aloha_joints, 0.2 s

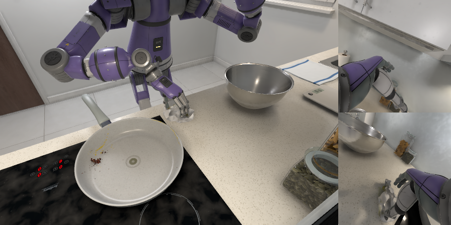R joints 59 57 -64 135 -151 62 -127, 402 -96 43, 8 12 -99, 90 42 12, 74, tips 15 2 124, 21 92 125, 4 91 126, -12 92 122. L joints 67 44 -4 139 41 -90 96, 481 191 430, 65 -64 -40, -75 -61 -25, 96, tips 15 12 123, 21 -106 124, 4 -106 125, -13 -107 122. Torso joints 486. Camera 901 -370 486, -70 34 -63, 46 89 -3
[1.170, 0.769, -0.068, 2.423, 0.710, -1.568, 1.679, 1.00, 0.015, 0.012, 0.123, 0.021, -0.106, 0.124, 0.004, -0.106, 0.125, -0.013, -0.107, 0.122, 1.026, 0.989, -1.115, 2.348, -2.638, 1.084, -2.222, 0.77, 0.015, 0.002, 0.124, 0.021, 0.092, 0.125, 0.004, 0.091, 0.126, -0.012, 0.092, 0.122, 0.486]

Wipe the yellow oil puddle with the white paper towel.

[1.171, 0.769, -0.068, 2.423, 0.710, -1.568, 1.679, 1.00, 0.015, 0.012, 0.123, 0.021, -0.106, 0.124, 0.004, -0.106, 0.125, -0.013, -0.107, 0.122, 0.981, 0.979, -1.132, 2.323, -2.701, 1.053, -2.211, 0.77, 0.015, 0.002, 0.124, 0.021, 0.092, 0.125, 0.004, 0.091, 0.126, -0.012, 0.091, 0.122, 0.486]
